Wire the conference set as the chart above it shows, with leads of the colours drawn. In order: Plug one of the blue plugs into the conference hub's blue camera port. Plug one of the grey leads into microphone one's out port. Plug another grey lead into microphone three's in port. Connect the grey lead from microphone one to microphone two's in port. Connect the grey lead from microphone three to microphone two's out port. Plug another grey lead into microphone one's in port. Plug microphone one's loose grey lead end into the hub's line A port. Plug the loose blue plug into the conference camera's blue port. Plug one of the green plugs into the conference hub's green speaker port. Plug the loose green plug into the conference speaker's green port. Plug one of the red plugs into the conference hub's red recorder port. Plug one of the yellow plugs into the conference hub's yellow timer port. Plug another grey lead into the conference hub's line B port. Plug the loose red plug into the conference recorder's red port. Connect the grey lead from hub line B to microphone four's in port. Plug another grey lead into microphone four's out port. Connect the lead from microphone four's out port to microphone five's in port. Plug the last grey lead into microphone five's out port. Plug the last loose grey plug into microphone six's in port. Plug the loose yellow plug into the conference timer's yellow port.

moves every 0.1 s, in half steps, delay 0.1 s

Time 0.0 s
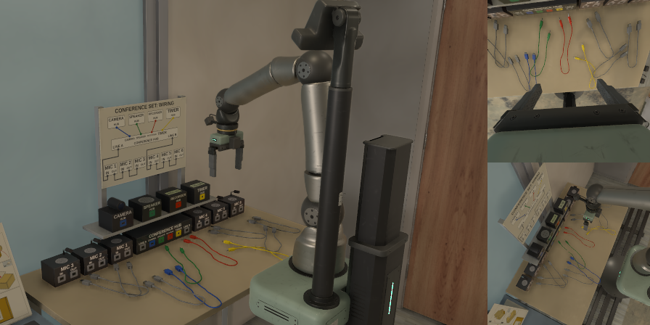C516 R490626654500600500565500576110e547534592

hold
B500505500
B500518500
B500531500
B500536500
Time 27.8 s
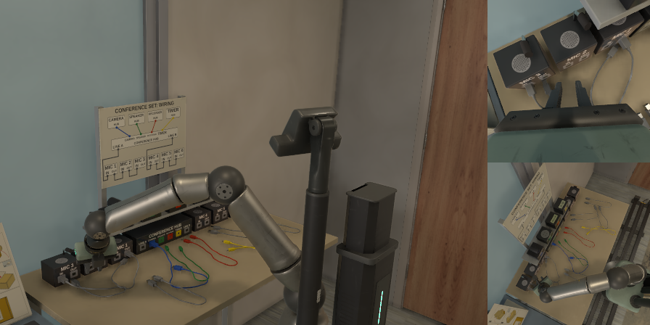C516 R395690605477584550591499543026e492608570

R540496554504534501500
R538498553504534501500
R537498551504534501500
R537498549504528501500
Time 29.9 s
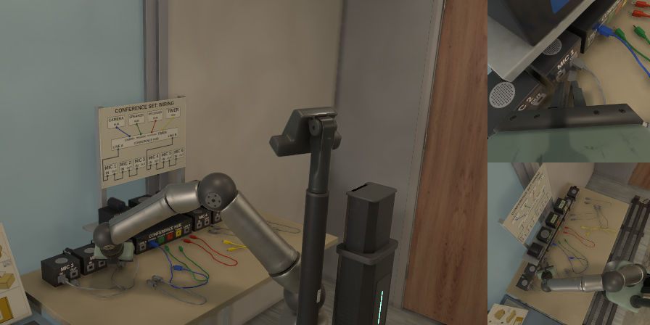C516 R408697629498572569600500503014e487612569

hold
hold
hold
R501500496
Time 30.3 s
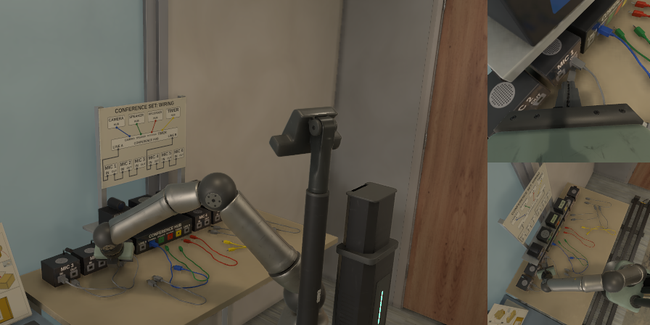C516 R408697629498572569600500503002e487612569

R505500486499496499500
R508500477496488499500
R508500477491480497500
R507500479487474496500
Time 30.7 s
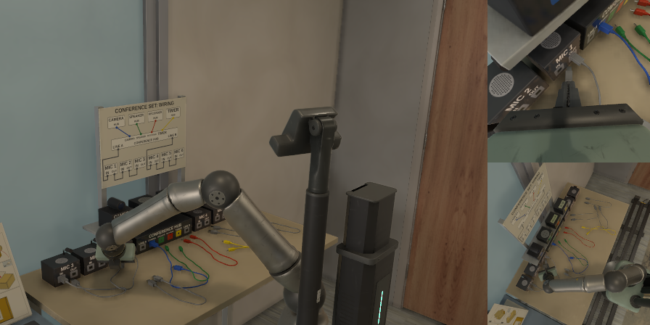C516 R409697625494574567600499509002e489610568

R504500479484470496500
R504500479484470496500
R505500480486470495500
R504502479486472495500
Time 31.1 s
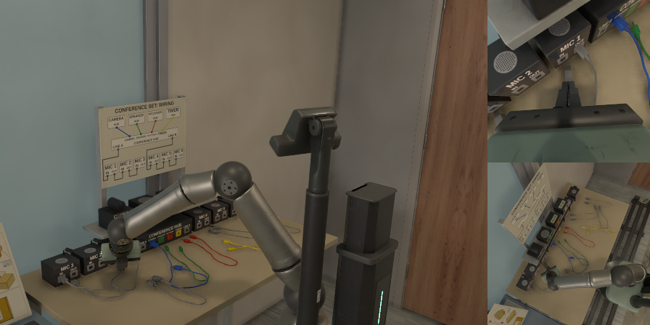C516 R410697620483581556595499531002e496605571

R504502479484472496500
R502502483487476496500
R501500493493486499500
R500500497
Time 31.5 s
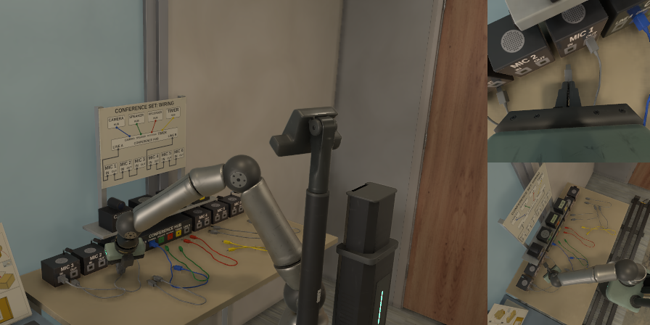C516 R411697617476586544587500549002e502601575

hold
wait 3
R500502500
hold
R501502501
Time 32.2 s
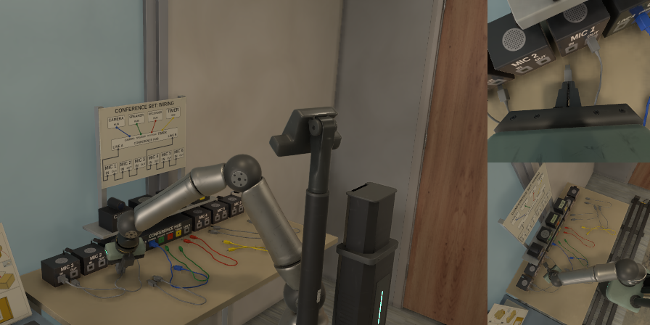C516 R411697616475586544587500549002e503601576

hold
hold
R500502500500500500528
hold
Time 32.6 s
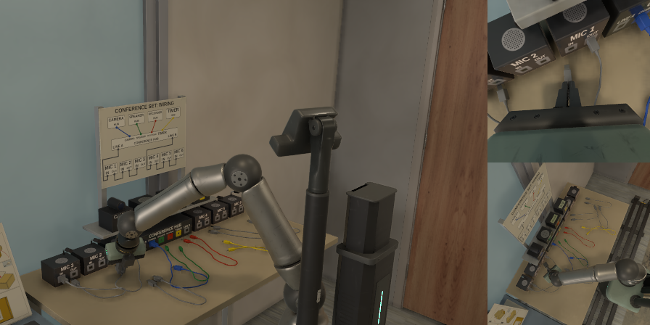C516 R411697616475586544587500549002e503601576

hold
hold
hold
R496500507500506500500
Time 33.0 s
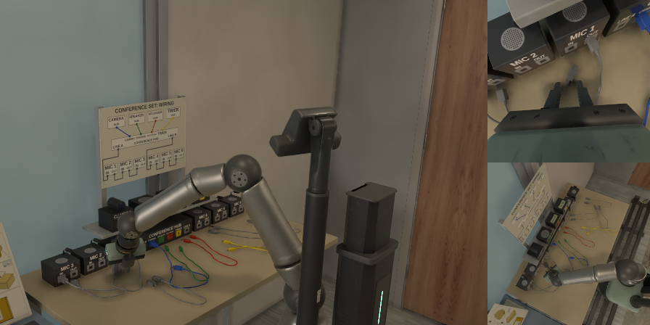C516 R411698616475586544587500549030e503601576

R495500514500512500500
R493500519500516500500
R492498520500516500500
R496500513500510500500
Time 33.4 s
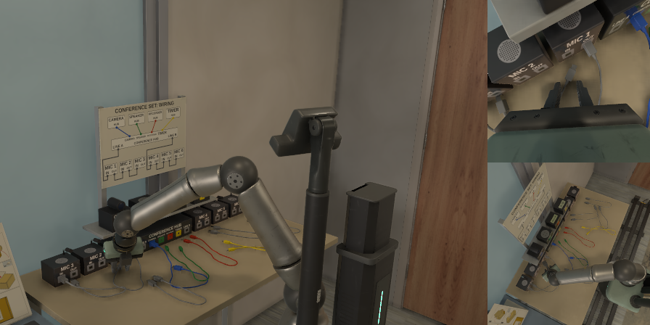C516 R410698620479586546591500541030e500603576

R499500504500504500500
hold
hold
R493498504503510500496
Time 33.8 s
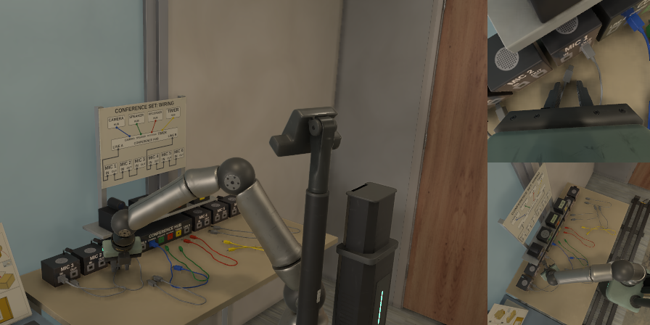C516 R410698621481586546593500538030e499604576

R487500507504522501500
R488502510504526501500
R492498514504524501500
R495498514504522501500
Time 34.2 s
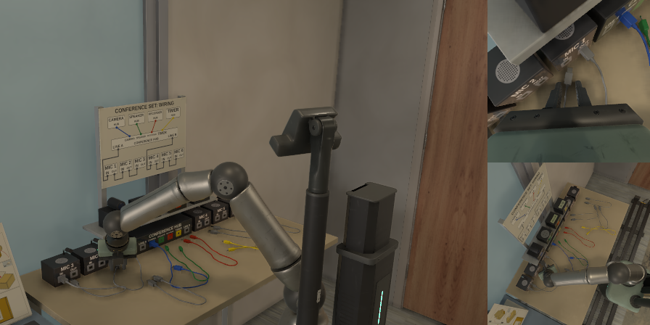C516 R407698623488585551597500523026e494606575

R500500517504518501500
hold
hold
R500500500
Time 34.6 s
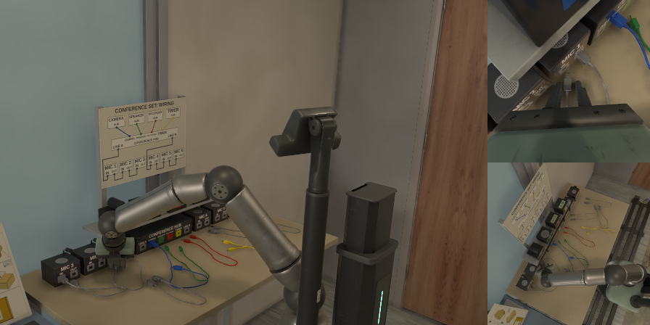C516 R407698625493584554599500513026e491609574

hold
R500500500500502500474
hold
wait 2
R500498500500498500500
